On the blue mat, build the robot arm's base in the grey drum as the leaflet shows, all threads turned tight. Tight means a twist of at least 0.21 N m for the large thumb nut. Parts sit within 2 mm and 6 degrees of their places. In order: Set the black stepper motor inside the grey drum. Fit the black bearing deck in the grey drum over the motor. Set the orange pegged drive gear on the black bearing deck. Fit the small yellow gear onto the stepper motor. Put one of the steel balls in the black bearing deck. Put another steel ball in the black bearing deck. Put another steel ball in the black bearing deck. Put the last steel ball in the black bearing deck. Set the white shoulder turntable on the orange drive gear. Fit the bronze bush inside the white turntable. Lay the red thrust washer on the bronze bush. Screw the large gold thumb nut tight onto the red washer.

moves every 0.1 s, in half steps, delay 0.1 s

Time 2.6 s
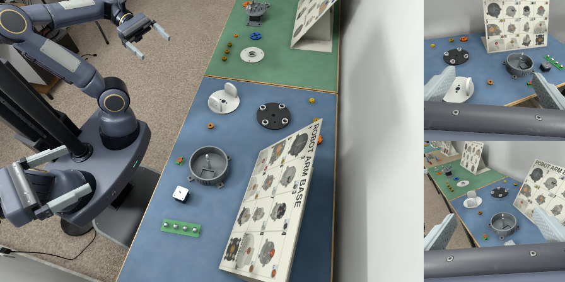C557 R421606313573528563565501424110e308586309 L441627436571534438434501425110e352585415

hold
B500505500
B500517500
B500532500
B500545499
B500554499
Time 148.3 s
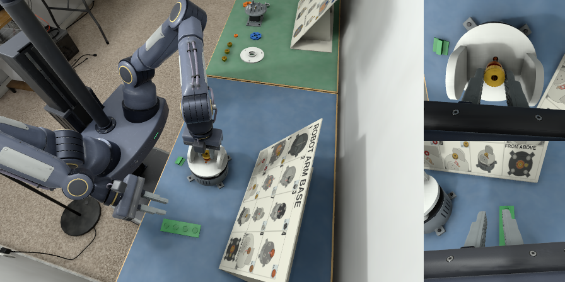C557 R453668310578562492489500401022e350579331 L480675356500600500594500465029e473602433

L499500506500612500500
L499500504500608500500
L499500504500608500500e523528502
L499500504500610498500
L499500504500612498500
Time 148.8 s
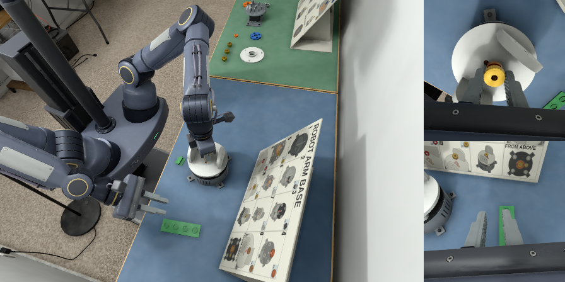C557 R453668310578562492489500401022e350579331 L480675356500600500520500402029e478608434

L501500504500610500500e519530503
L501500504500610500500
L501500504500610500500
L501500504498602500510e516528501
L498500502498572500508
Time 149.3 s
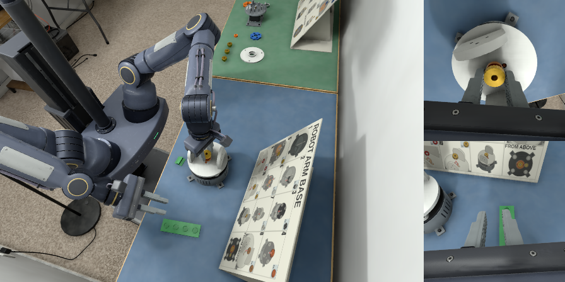C557 R453668310578562492489501401022e350580331 L480675356500600500427500431029e482615434

L498500502500534500500
L498498502500512500500
hold
hold
hold
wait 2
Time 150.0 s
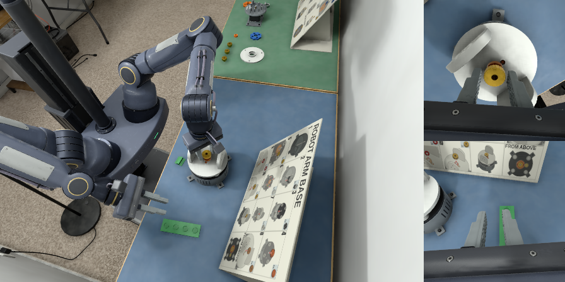C557 R453668310578562492489500401022e350580331 L480675356500600500413500451037e484618435

L498500502500454500500
L498500502500406500500
L498498500500388500500e488478500
L498498500500388500500
L500500502500386500500
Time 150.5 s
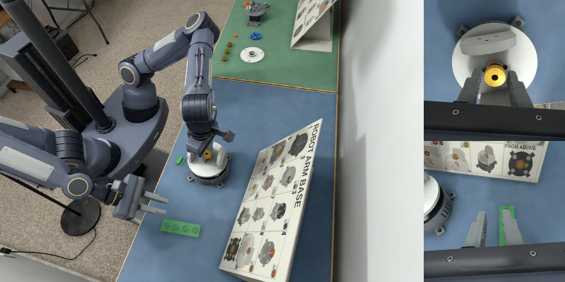C557 R453668310578562492489500401022e350580331 L480675356500600500459500409037e482614435

L498498502500384500500
L498498502500386500500e483478497
L498498502500388500500
L498498502500388500500
L498498500500388500500
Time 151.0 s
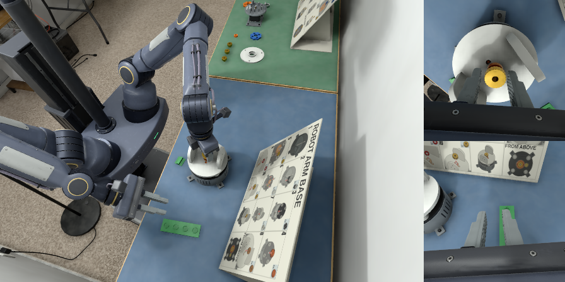C557 R453668310578562492489501401022e350580331 L480675356500600500559500419037e477607434

L498498500500388500500e482480493
L500498502500386500500
L500498502500384500500
L498498502500386500500
L498498502500388500500e481484493
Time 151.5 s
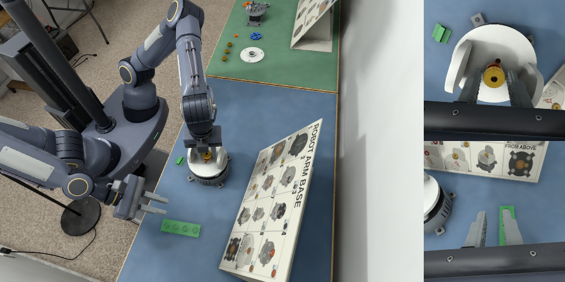C557 R453668310578562492489500401022e350579331 L480675356500600500599500510037e471601432

L498498502500386500500
L498498502500386500500
L498498500500386500500
L498500502500386500500
L500498502500386500500e482486491
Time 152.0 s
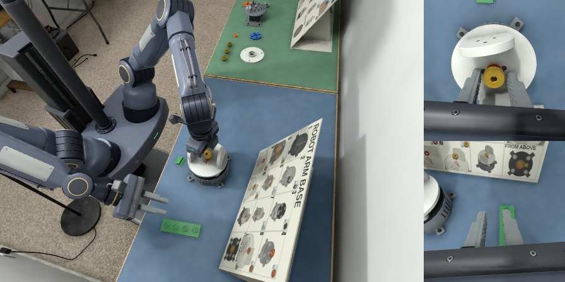C557 R453668310578562492489500401022e350580331 L480675356500600500541500591037e465596430

L498498502500388500500
L498498502500386500500
L498500500500386500500
L500498500498384500500
L498498502500384500500e480488491
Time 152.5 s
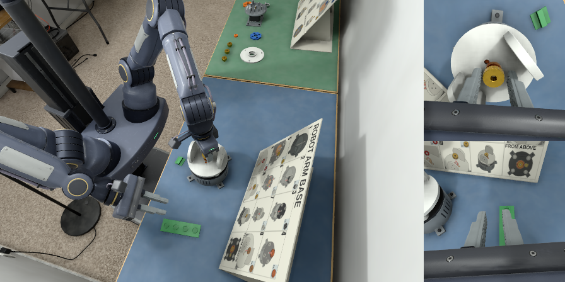C557 R453668310578562492489500401022e350579331 L480675356499600500442499581037e459591427

L498498502500388500463
L498500502500386500500
L498498502500394500500
L498498502500434500500
hold
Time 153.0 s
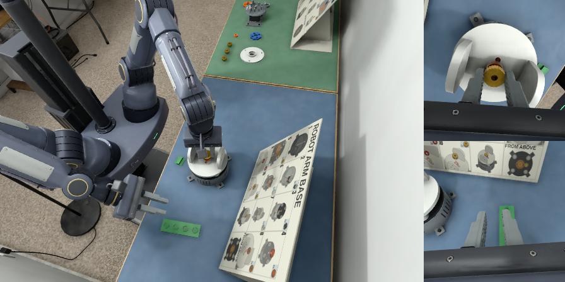C557 R453668310578562492489500401022e350579331 L480675356500600500400500496029e453588424

hold
hold
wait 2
L498498502500546500500
L498498502500592500500
L498498502500612498500e529514515
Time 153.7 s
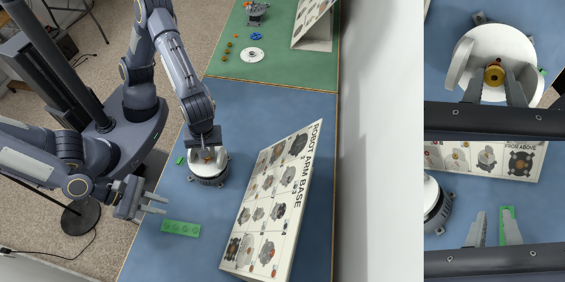C557 R453668310578562492489500401022e350579331 L480675356500600500400500504028e452588424

L498498502498612498500
L498498502498614500500
L496498503498612500500
L496498503498612500500
L496498503498614500500
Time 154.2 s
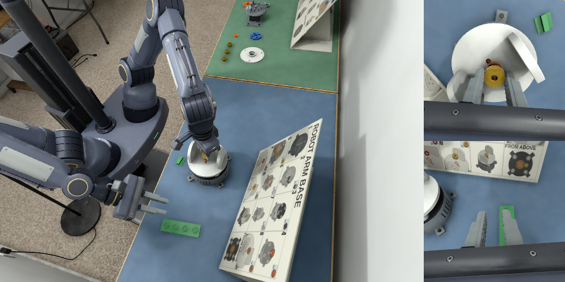C557 R453668310578562492489500401022e350579331 L481675356500600500453500588028e459592428

L496498503498614500500e529520513
L496498503498612500500
L496498503498614500500
L497498505498616500500
L497498505498612500500
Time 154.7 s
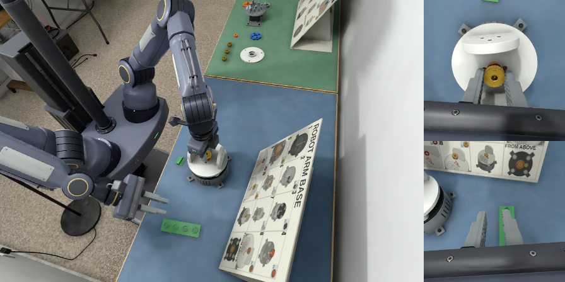C557 R453668310578562492489501401022e350580331 L481675356500600500553500585028e465596430

L497498505500612500500e528524509
L497498505500616500500
L497498505500614500500
L497498505500614500500
L499498504500616500500e525528506
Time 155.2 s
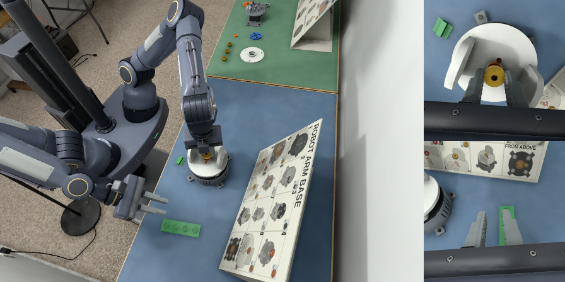C557 R453668310578562492489500401022e350580331 L480675356500600500600500498028e472601433

L499498504500614500500
L499498504500614500500
L499498504500614500500
L499498504498614500500e523528506
L499498504498612500500
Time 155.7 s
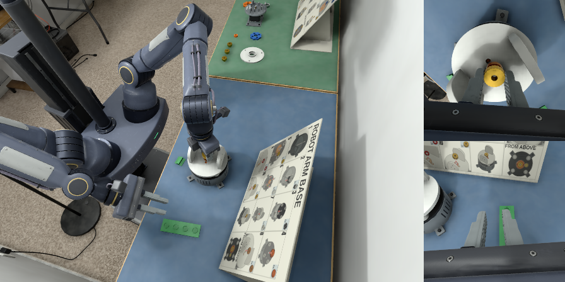C557 R453668310578562492489500401022e350580331 L480675356499600500547501412028e477608434

L499498504498612500500
L499498504498612500500e519528503
L499498504498614500500
L499498504498614500500
L499498504498610500510e518530501
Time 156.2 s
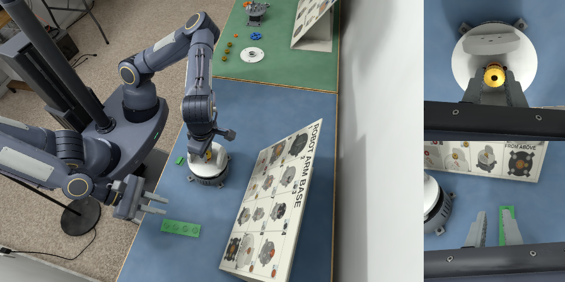C557 R453668310578562492489501401022e350580331 L480675356500600500449500414028e482615434

L498498502498574500509
L498498502498534500500
hold
L500500502500502500500
hold
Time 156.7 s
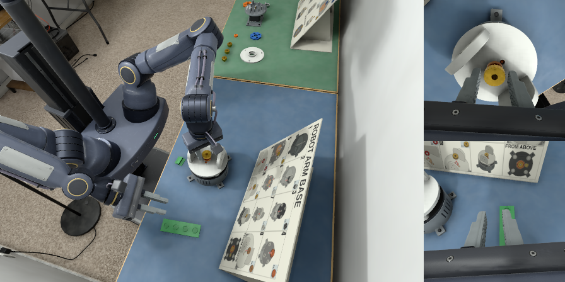C557 R453668310578562492489500401022e350579331 L480675356500600500411500455037e485618435

hold
hold
hold
L498500502500456500500
L498498502500412500500
L498498500500396500500e486478500
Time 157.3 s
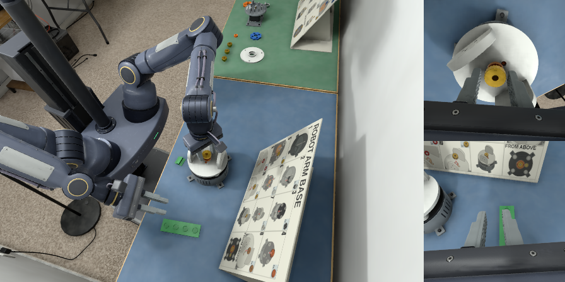C557 R453668310578562492489500401022e350579331 L481676356500600500422500438037e484618434

L498498500500392500500
L498498500500392500500
L498498502500390500500e486476500
L498498502500392498500
L500498502500394500500
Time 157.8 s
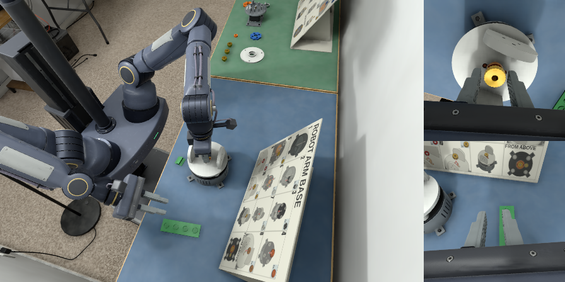C557 R453668310578562492489500401022e350579331 L480675356500600500510500400037e480611434

L498498502500392500500e483478497
L498498502500392500500
L498498502500394500500
L498498500500394500500
L498498500500392500500e482482493
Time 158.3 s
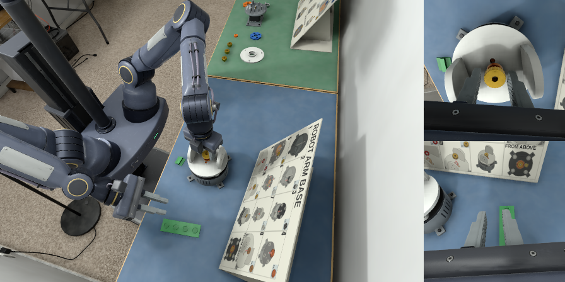C557 R453668310578562492489500401022e350579331 L480675356500600500589500454037e475604434

L498498502500394500500
L500498502500394500500
L498498502500392500500
L498500500500390500500e480484491
L498500502500394500463
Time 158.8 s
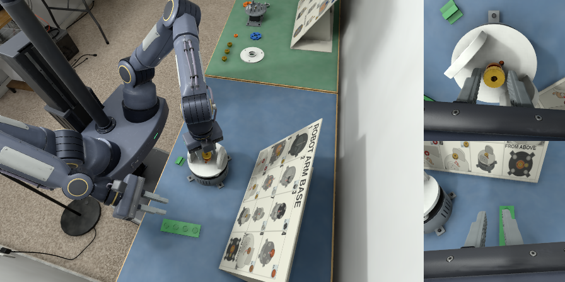C557 R453668310578562492489500401022e350579331 L480675356500600500587500549037e469599432

L500498502500394500500
L498498502500398500500
L498498502500436500500
hold
hold
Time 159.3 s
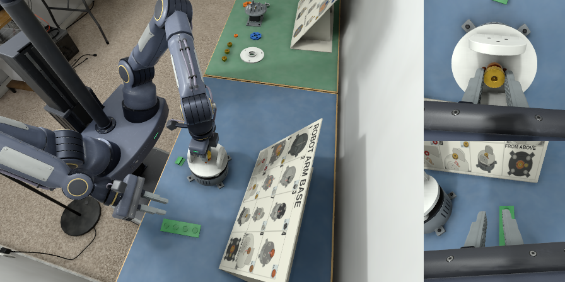C557 R453668310578562492489500401022e350579331 L480675356500600500528500596028e464595429

hold
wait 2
L499498504500544500500e515510505
L499498504500588500500
L499498504500604500500
L498498502500608500500
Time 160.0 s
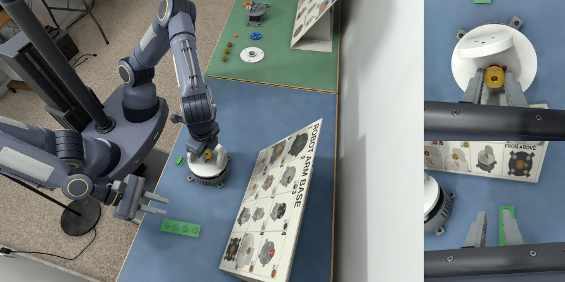C557 R453668310578562492489501401022e350579331 L480675356500600500563500578028e466596430

L498498502500608500500e524522510
L498498502498608500500
L498498502498606500500
L498498502498606500500
L498498502500608500500e525526506
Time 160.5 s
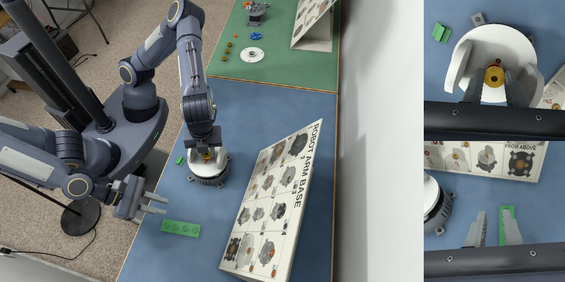C557 R453668310578562492489500401022e350579331 L480675356500600500600500491028e471601433

L498498502500608500500
L498498502500608500500
L496498503500608500500
L496498503500610500500e521530504
L496498503500604502500
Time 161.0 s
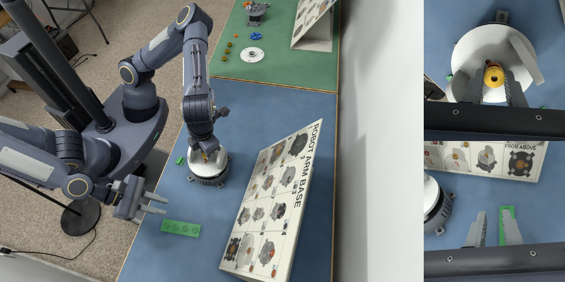C557 R453668310578562492489500401022e350579331 L481675356500600500548500412028e477607434

L498498502500462500500
hold
hold
hold
hold
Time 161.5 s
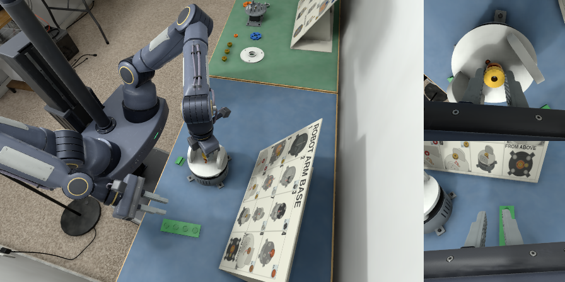C557 R453668310578562492489500401022e350580331 L481675356500600500553500415028e477608434

L498498502500508500500
L498498502500518500500
L498498502500526500500
L498498502500524500500
L498498502500514500500
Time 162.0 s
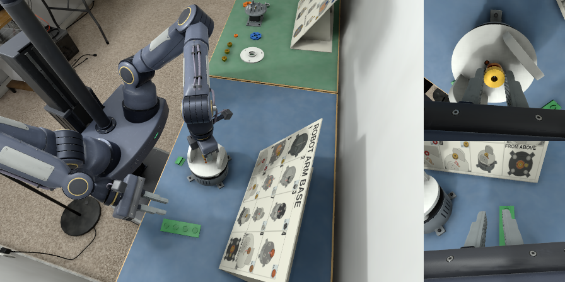C557 R453668310578562492489500401022e350580331 L481675356500600500542500409028e477608434

hold
hold
L498498502500516500500
L498498502500530500500
L498498502500536500500
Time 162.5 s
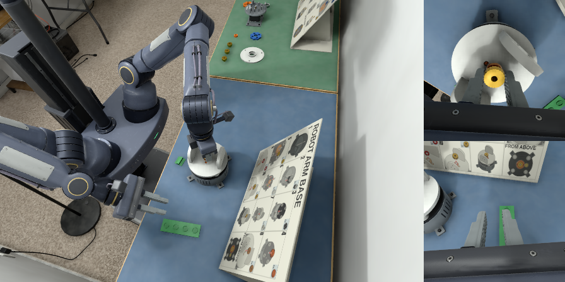C557 R453668310578562492489500401022e350580331 L481675356500600500532500405028e478609434

L498498502500536500500
L498498502500536500500
L498498502498536500500
L498498502498536500500
L498498502500536500500
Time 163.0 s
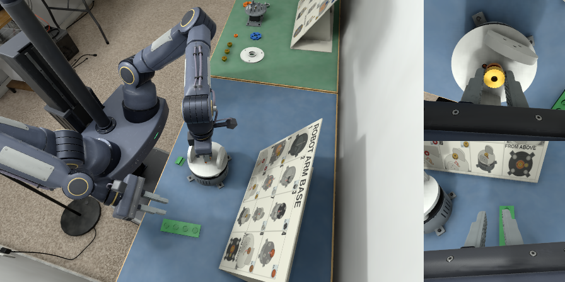C557 R453668310578562492489500401022e350580331 L481675356500600500501500400028e479610434

L498498502500536500500e510512500
L498498502500532500500
L498498502500522500500
hold
hold
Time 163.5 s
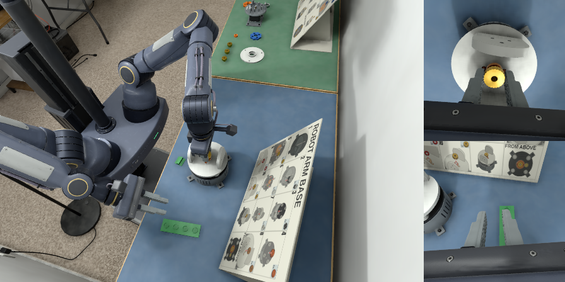C557 R453668310578562492489501401022e350579331 L481675356500600500477500403028e481612434

L498498502500502500517
hold
hold
hold
hold
hold
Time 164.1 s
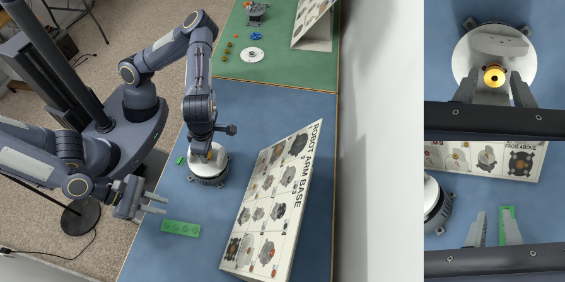C557 R453668310578562492489500401022e350579331 L481675356500600500476500403045e481612434

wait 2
L498490502
L498478502
L498458502
L498444502
L495440507499500496500
L490442514499500492500
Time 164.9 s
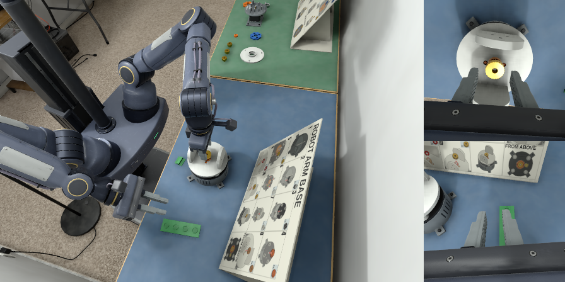C557 R453668310578562492489500401022e350579331 L480668356500600500476500403045e479609435

L481454528495500483500e480466534
L475468541493500475500
L471476552492500469500
L465480555492500467500
L465482555492500467500
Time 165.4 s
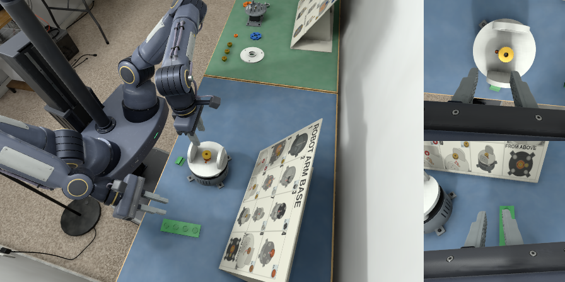C557 R453668310578562492489500401022e351579331 L476657364517598495476500403045e472599445

L468484550492500469500
L476488539494500477500
L484490525496500487500
L492494512499500494500
hold
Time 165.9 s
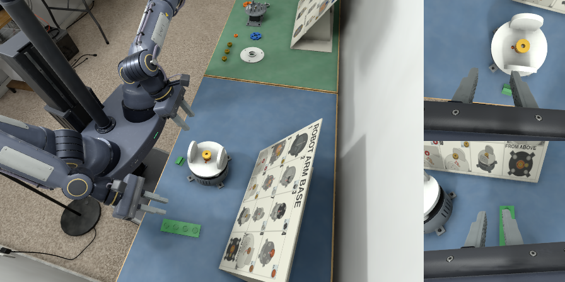C557 R453668310578562492489500401022e351579331 L469654375540591489476499403045e459589457

L498500502
hold
hold
hold
hold
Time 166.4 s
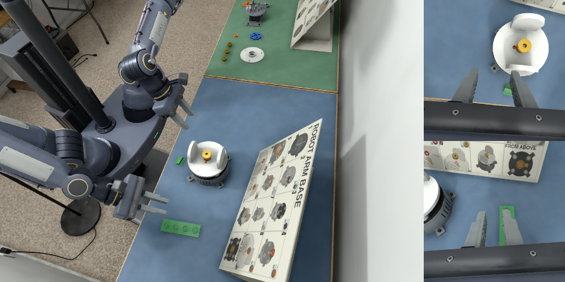C557 R453668310578562492489500401022e351579331 L469653375541591489476500403045e458588458

L498498500
hold
hold
hold
hold
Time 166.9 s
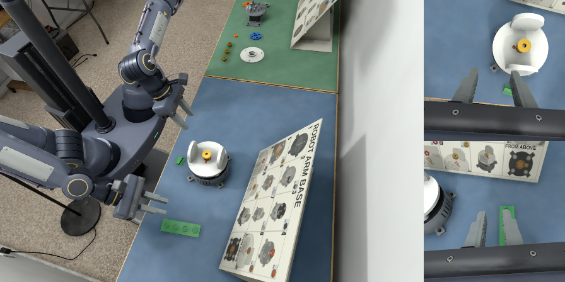C557 R453668310578562492489500401022e351579331 L469653375541591489476500403045e458588458

done
